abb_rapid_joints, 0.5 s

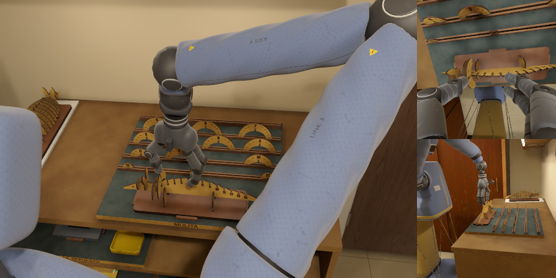R joints 131 33 -117 129 -60 23 -75, 581 -81 149, 1 10 -99, -16 -98 -10, 75, tips 0 -50 176, 15 48 178, -15 48 178. Torso joints 587. Base. Camera -147 -307 905, 75 13 -65, 14 -99 -4
MoveAbsJ [130.9,32.6,-117.2,128.8,-60.0,23.1,-75.4], vmax, fine, tool0;
g_MoveTo 75.2;
Set_thumb [0.0,-49.7,176.5];
Set_index [15.2,47.7,178.2];
Set_middle [-15.2,48.3,178.0];
Set_torso [586.9];
Set_base [0.0,0.0,0.0];

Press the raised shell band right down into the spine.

MoveAbsJ [130.6,30.9,-117.6,128.5,-61.1,23.0,-74.9], vmax, fine, tool0;
g_MoveTo 77.7;
Set_thumb [0.0,-50.4,176.3];
Set_index [15.2,51.6,179.3];
Set_middle [-15.2,48.3,177.9];
Set_base [0.0,0.1,0.0];
